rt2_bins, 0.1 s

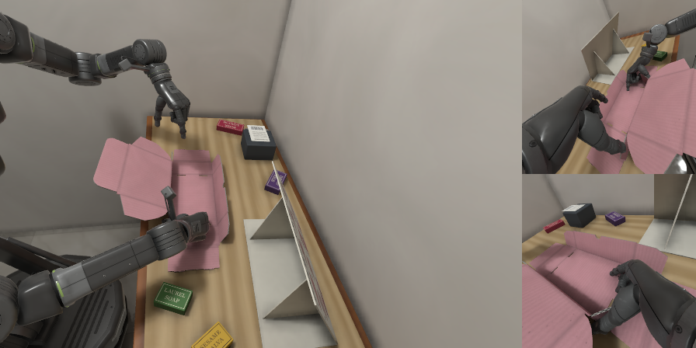R 493 84 32, -39 61 -69, 89 43 -13, 72, tips 16 -14 122, 17 101 125, 6 44 74, -10 40 66, -21 39 60. L 408 279 207, -3 -19 -98, -85 52 -7, 61, tips 15 5 124, 15 -98 125, 6 -44 74, -10 -41 66, -21 -39 60. Base. Camera 576 -461 716, 14 75 -65, 98 -2 19

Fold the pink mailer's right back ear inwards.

0 128 128 128 128 128 128 46 128 128 128 128 128 128 128 128 128 128 128 128 128 128 128 128 128 128 128 128 128 93 128 128 128 128 128 128 128 128 128 128 128 128 128 128 128 128 128 128
